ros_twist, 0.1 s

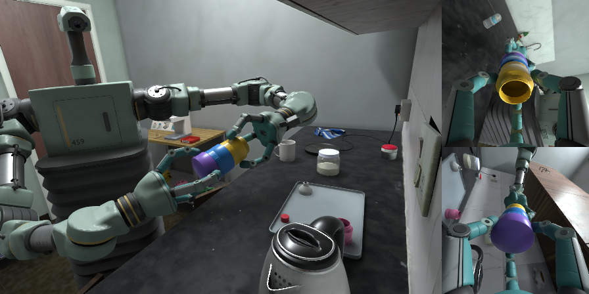R 439 284 269, -28 93 23, 37 -11 92, 64, tips 0 -41 146, 24 24 144, -43 11 146. L 413 367 289, 28 -93 -25, 22 -19 96, 62, tips 0 38 146, 30 -25 146, -37 -17 146. Base. Camera 916 201 469, -92 24 -31, 28 96 -8

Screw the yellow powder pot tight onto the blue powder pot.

right_twist: {linear: {x: 0.000, y: 0.000, z: 0.000}, angular: {x: 0.01, y: -0.06, z: -0.04}}
right_gripper: {position: 0.049}
right_thumb: {thumb_x: 0.000, thumb_y: 0.000, thumb_z: 0.000}
right_index: {index_x: 0.014, index_y: -0.017, index_z: 0.007}
right_middle: {middle_x: 0.012, middle_y: 0.015, middle_z: 0.003}
left_twist: {linear: {x: -0.028, y: 0.111, z: 0.020}, angular: {x: 0.03, y: 0.11, z: 0.05}}
left_gripper: {position: 0.077}
left_thumb: {thumb_x: 0.000, thumb_y: -0.019, thumb_z: 0.005}
left_index: {index_x: -0.004, index_y: 0.017, index_z: 0.001}
left_middle: {middle_x: 0.027, middle_y: 0.010, middle_z: 0.000}
cmd_vel: {linear: {x: 0.000, y: 0.000}, angular: {z: 0.00}}
